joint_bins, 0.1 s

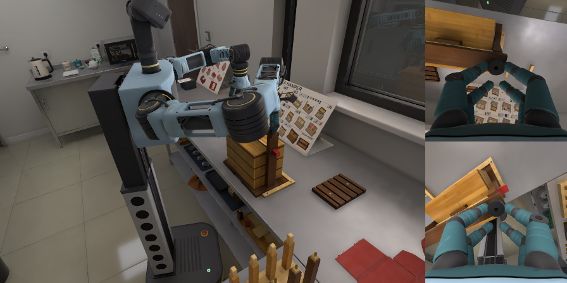R joints 104 41 -93 107 102 -92 165, 441 -127 302, 0 0 -100, -15 -99 0, 22, tips 19 -19 131, 19 20 131, -19 13 129, -19 -13 129. L joints 90 41 -77 117 -84 102 -165, 392 111 301, 0 0 -100, -47 88 0, 22, tips 19 19 131, 19 -19 131, -19 -12 130, -19 14 130. Torso joints 783. Base. Camera 183 -857 753, 6 84 -54, 99 -12 -9

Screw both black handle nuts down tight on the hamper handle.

128 128 128 129 127 128 125 16 128 128 128 128 128 128 128 127 128 128 129 128 128 128 128 128 128 128 131 17 128 128 128 128 127 129 128 128 128 128 128 128 128 128 128 128
